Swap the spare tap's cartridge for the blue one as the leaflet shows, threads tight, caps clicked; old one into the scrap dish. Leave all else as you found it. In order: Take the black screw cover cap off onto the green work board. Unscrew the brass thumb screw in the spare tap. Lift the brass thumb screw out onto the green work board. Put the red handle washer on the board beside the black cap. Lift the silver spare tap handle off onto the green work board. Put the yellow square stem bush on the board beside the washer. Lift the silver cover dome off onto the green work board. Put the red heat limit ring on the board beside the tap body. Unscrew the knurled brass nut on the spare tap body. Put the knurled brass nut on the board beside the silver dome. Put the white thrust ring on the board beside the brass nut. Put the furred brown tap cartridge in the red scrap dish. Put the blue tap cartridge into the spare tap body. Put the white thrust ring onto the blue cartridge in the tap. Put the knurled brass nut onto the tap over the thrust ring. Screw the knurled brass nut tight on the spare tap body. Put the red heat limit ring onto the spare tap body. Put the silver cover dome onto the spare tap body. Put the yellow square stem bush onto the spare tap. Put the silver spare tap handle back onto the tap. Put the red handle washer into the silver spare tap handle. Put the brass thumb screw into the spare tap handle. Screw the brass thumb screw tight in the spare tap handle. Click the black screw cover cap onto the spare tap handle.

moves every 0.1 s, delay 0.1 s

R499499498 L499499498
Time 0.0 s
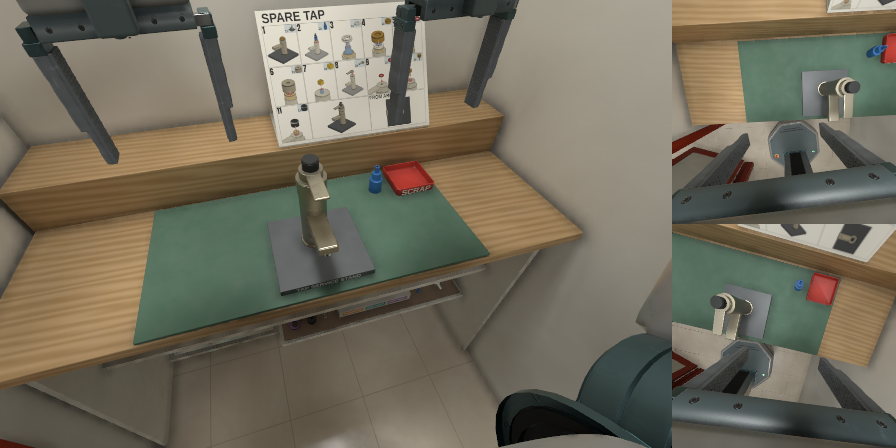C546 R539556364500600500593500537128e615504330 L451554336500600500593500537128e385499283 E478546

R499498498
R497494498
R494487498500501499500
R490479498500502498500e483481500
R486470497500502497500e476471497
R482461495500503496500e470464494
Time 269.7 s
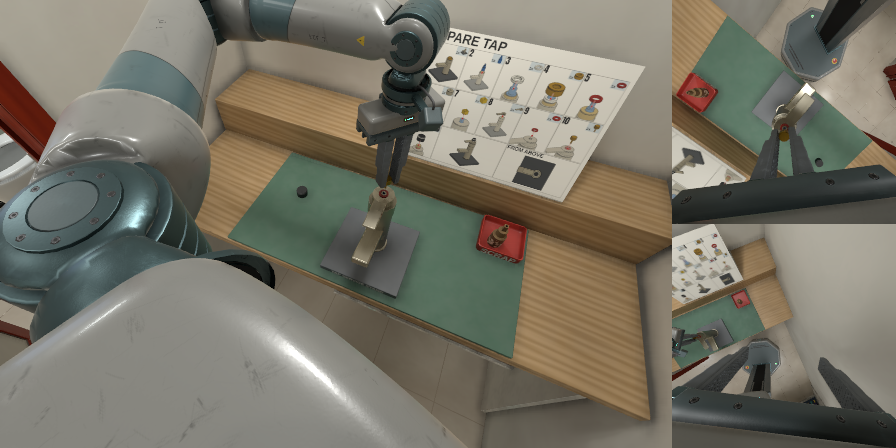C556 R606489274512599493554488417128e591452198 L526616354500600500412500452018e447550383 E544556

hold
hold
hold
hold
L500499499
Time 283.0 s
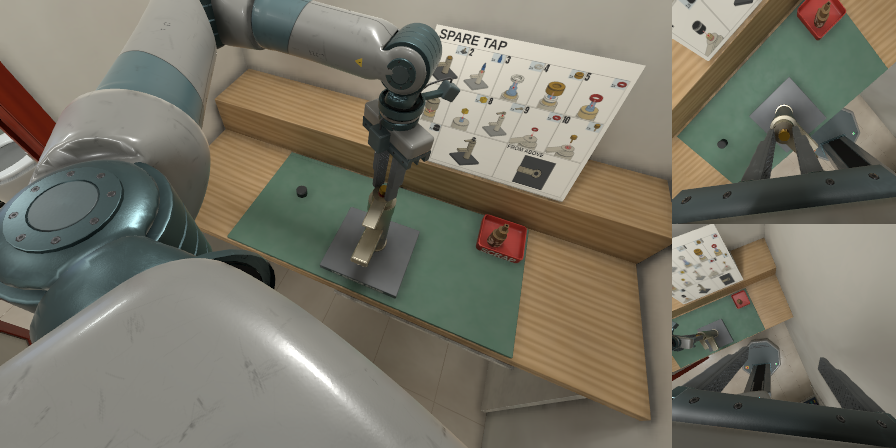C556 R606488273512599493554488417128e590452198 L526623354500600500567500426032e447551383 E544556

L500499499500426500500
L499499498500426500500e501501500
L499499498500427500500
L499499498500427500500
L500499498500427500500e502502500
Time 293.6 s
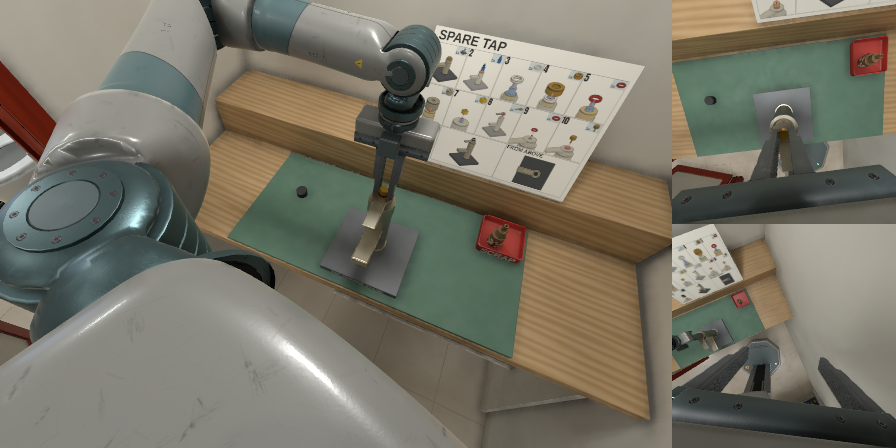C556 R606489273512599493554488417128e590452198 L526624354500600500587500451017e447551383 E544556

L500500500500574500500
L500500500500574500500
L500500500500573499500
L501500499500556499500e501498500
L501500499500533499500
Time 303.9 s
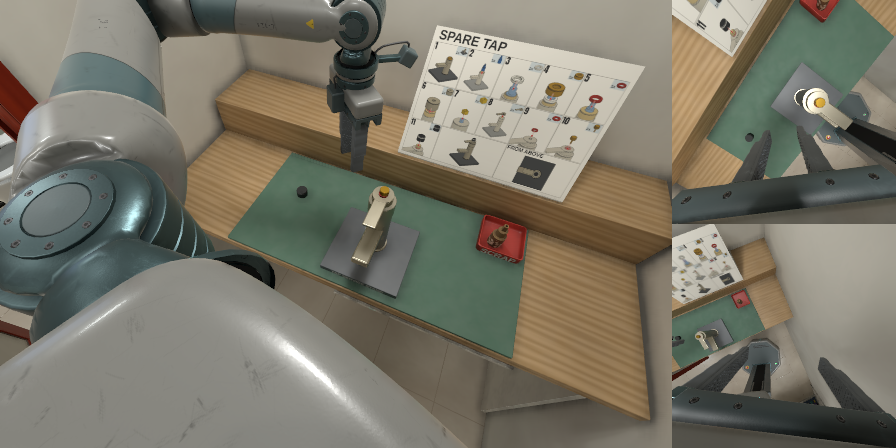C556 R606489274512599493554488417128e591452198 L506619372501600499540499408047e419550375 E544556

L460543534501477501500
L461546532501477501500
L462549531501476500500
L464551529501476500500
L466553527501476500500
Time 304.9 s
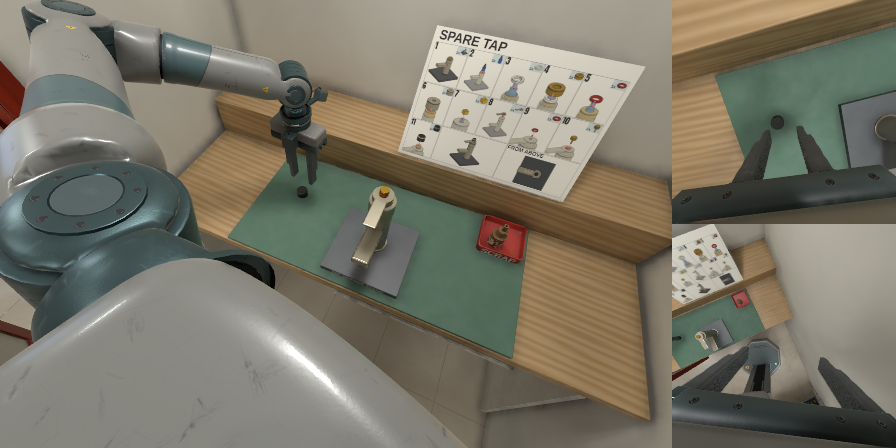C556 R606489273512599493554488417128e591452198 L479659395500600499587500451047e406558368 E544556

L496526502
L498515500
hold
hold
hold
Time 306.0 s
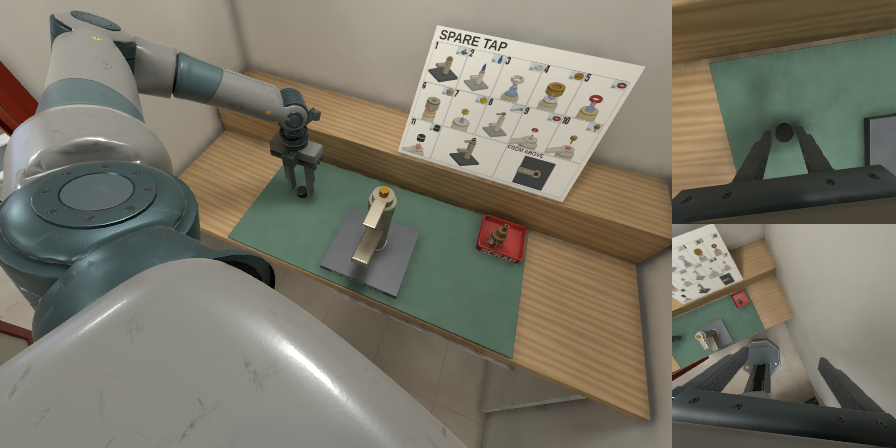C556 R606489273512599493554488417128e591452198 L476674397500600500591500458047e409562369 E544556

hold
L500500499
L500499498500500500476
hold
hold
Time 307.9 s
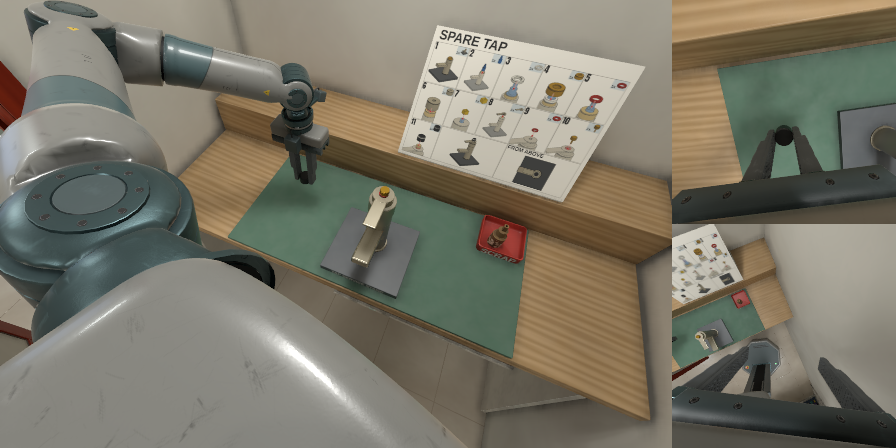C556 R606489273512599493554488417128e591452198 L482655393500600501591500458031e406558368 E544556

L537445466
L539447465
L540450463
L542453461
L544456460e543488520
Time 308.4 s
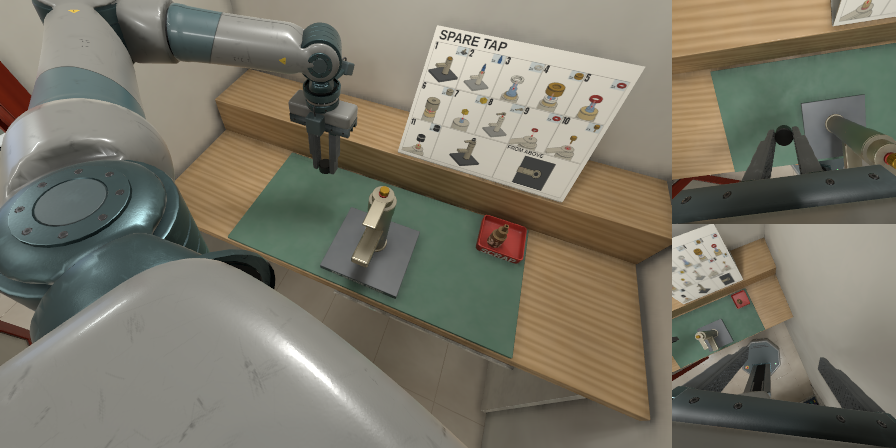C556 R606489274512599493554488417128e591452198 L497632380500600501591500458031e413553372 E544556

L545459458e549486519
L547463457e556483519
L548469457
L544482460
L538495465
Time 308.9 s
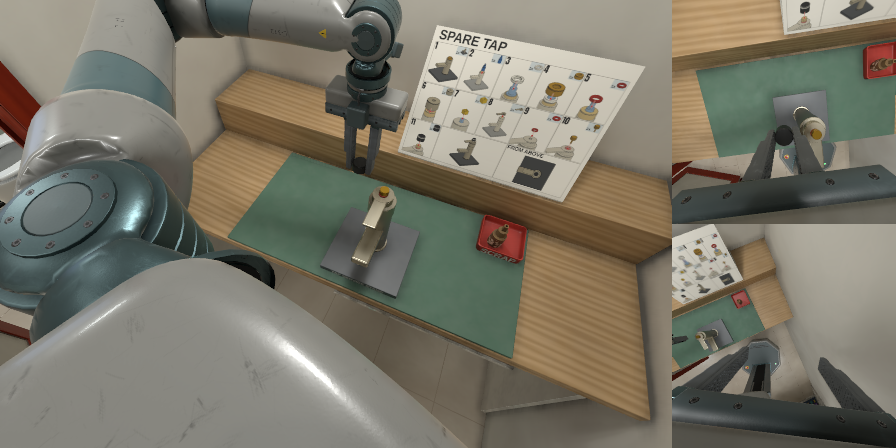C556 R606489273512599493554488417128e591452198 L516616363500600501591500458031e433547380 E544556

L524508476
L513514486
L504512494
hold
hold
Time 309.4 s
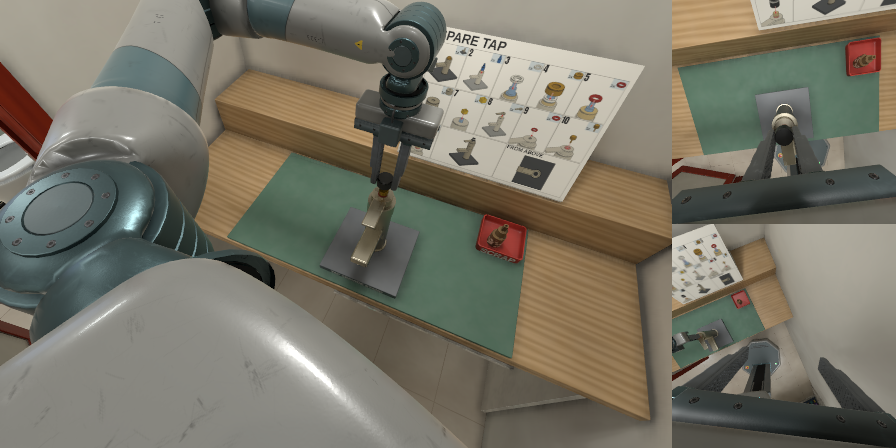C556 R606489273512599493554488417128e590452198 L526618354500600500591500458031e446548383 E544556

hold
hold
L500505498
L500512498
L500515498
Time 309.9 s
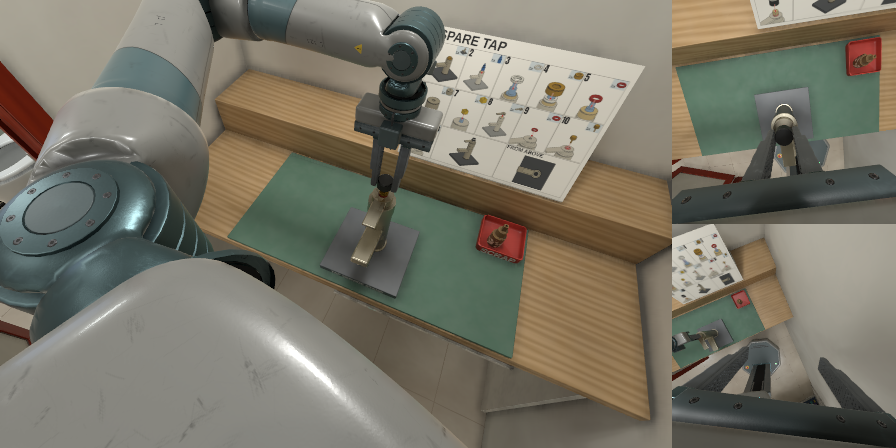C556 R606489273512599493554488417128e591452198 L526619354500600500591500458031e446549383 E544556

L500513499
L500508499
L500504499
hold
hold
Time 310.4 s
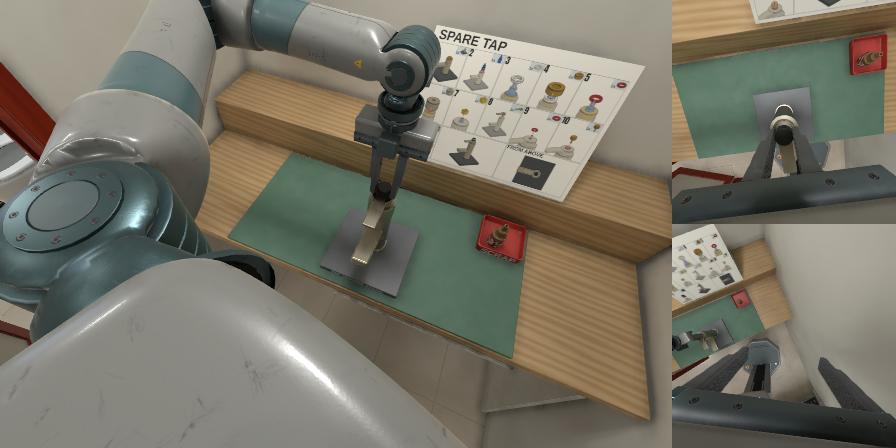C556 R606489273512599493554488417128e591452198 L526624354500600500591500458031e446551383 E544556

hold
L500502498
L500505498
L500507498
L500509498
hold
L500508499
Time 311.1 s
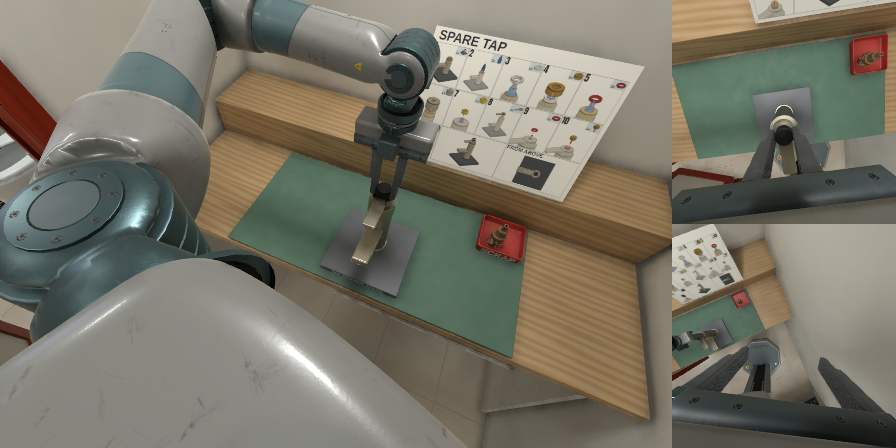C556 R606489274512599493554488417128e591452198 L526624354500600501591500458031e447552383 E544556

hold
hold
L500505499
L500502499
L500498499
L500496499
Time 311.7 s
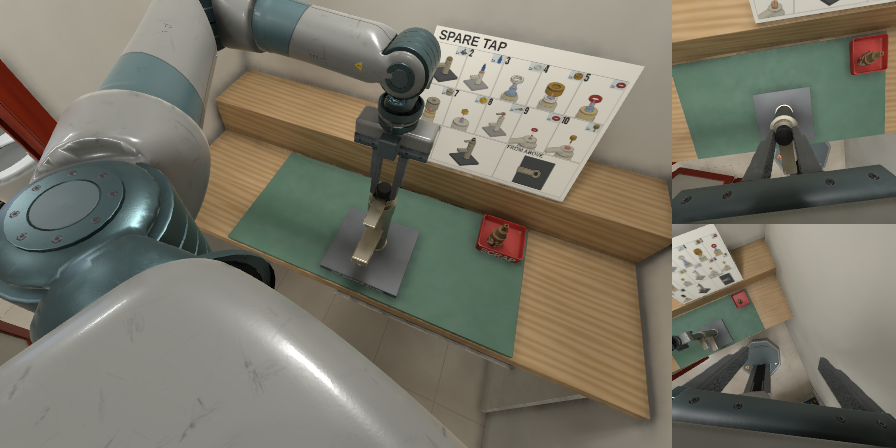C556 R606489274512599493554488417128e591452199 L526624354500600500591500458031e447552383 E544556

L500495499
hold
hold
L500495499500500500516
hold
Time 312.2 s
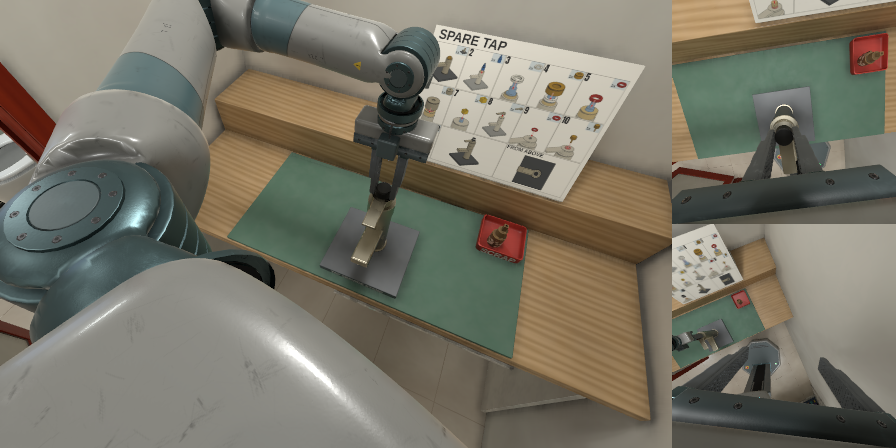C556 R606489273512599493554488417128e590452198 L526624354500600500591500458031e446552383 E544556

hold
hold
hold
hold
L500491498
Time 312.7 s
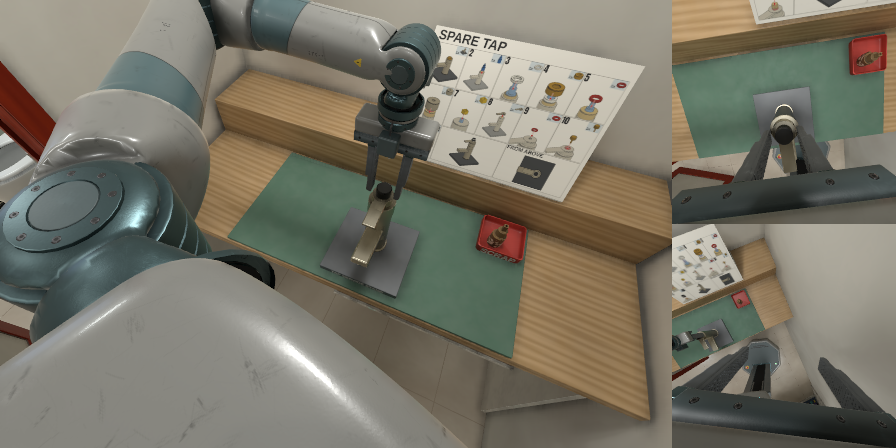C556 R606489273512599493554488417128e591452198 L526623354500600500591500458047e446551383 E544556

L501481496500500500540e503488500
L503467490500500500540
L506457482500500500540
L510456471500500500540
L514461463500500500526
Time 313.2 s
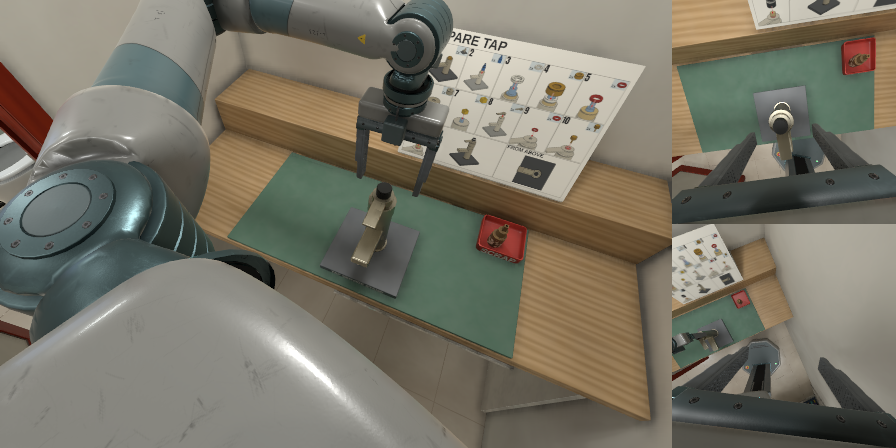C556 R606489273512599493554488417128e591452198 L527613351500600500591500459117e448546383 E544556

L515472460
L514481462
L511489469e531488499
L507494476
L504497485
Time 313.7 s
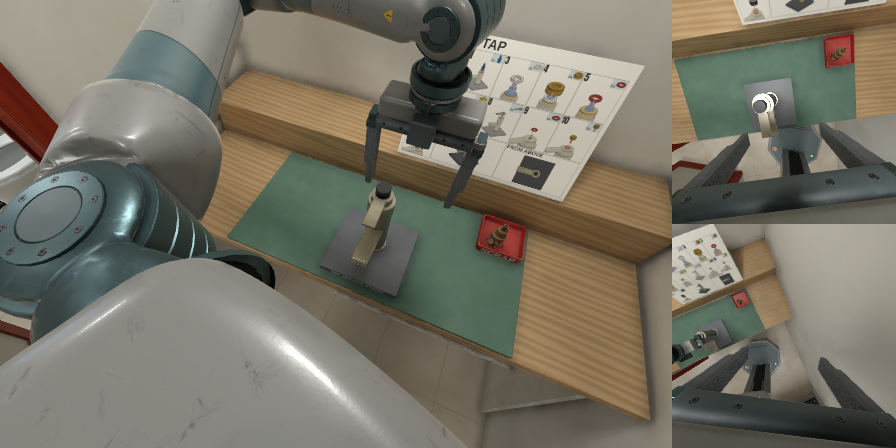C556 R606489273512599493554488417128e590452198 L533603337500600500591500459128e461539384 E544556

hold
hold
L500499499500500500500
hold
hold
hold
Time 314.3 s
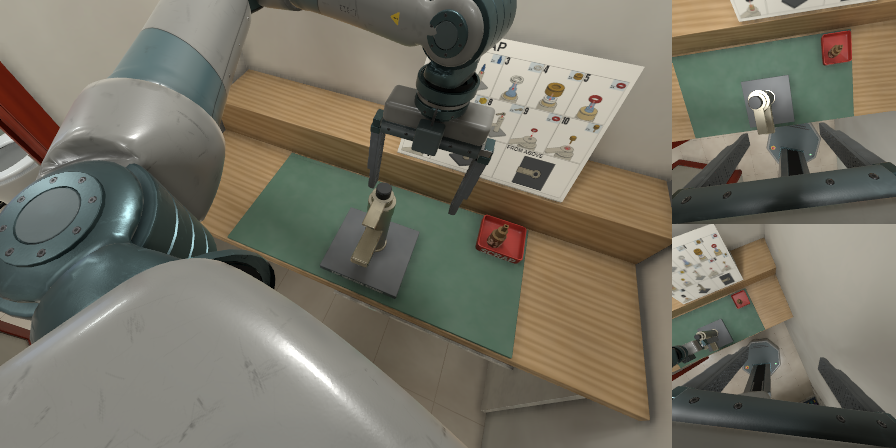C556 R606489273512599493554488417128e591452198 L534603334500600500591500459128e465538383 E544556

hold
hold
hold
hold
hold
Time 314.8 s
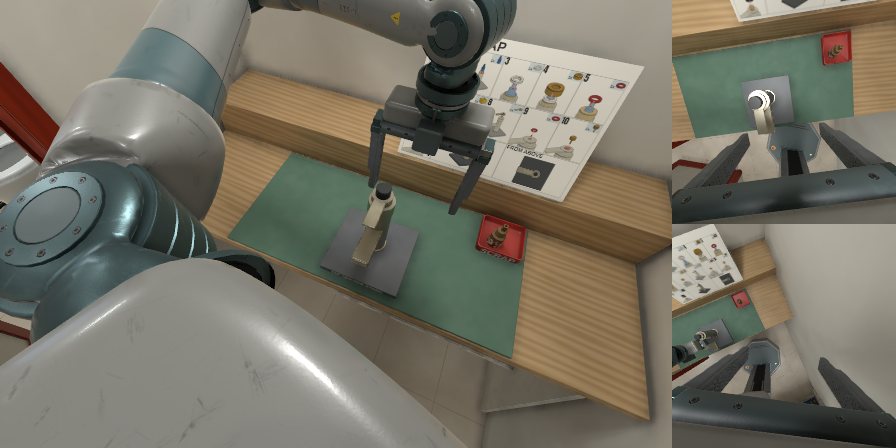C556 R606489273512599493554488417128e591452198 L534603334500600500591500459128e465538383 E544556

hold
hold
hold
hold
hold
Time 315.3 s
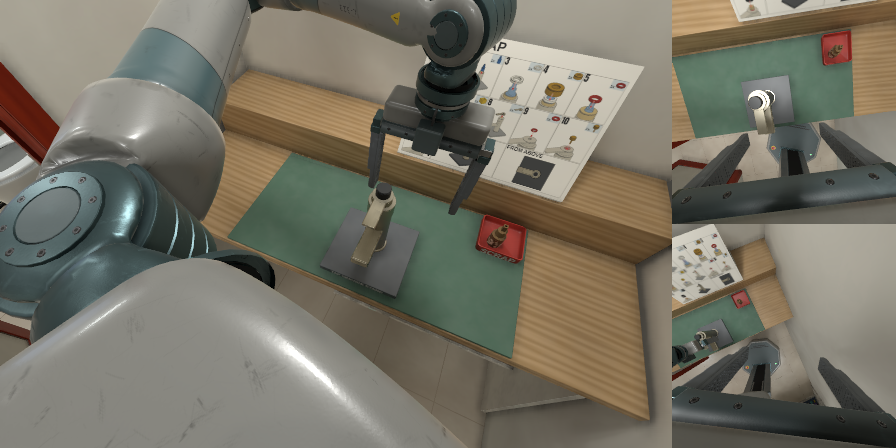C556 R606489273512599493554488417128e591452198 L534603334500600500591500459128e465538383 E544556

done
